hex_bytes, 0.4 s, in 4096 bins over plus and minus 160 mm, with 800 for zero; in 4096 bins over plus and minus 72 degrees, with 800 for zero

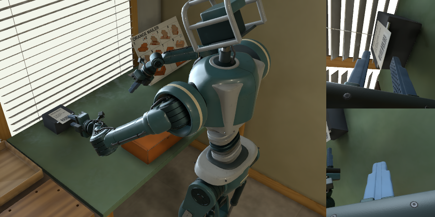R -159 1006 1510, -62 78 -6, 57 50 66, 0. L -436 1075 1352, -75 21 62, 16 98 -14, 34. Base. Camera 1165, 0 60 80, 100 0 0

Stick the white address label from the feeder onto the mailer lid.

800800800800800800FF980C83795E874800800B1F800800800
